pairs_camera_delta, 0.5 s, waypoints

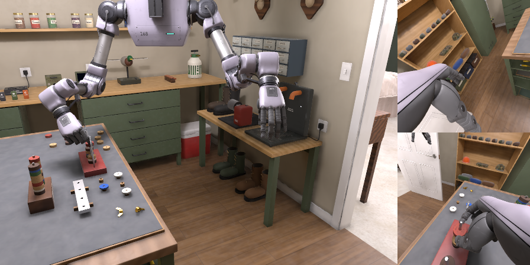R -443 41 1163, 36 76 55, 47 36 -81, 15, tips 15 25 124, 22 66 125, 5 44 67, -12 41 59, -27 38 54. L 213 -13 954, 0 93 36, 5 -36 93, 96, tips 15 12 123, 26 -105 124, 5 -106 125, -16 -106 122, -40 -102 103. Base. Camera 584, 0 -93 -36

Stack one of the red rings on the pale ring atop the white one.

R: position x=+0 y=+40 z=+16 rotation rx=-0.1 ry=+0.0 rz=+0.2 grip=+1 thumb thumb_x=+0 thumb_y=-1 thumb_z=+0 index index_x=+0 index_y=+1 index_z=+0 middle middle_x=+0 middle_y=+0 middle_z=+0 ring ring_x=+0 ring_y=+0 ring_z=+0 little little_x=+0 little_y=-1 little_z=+0 | base forward=+0 left=+0 turn_left=+0.0
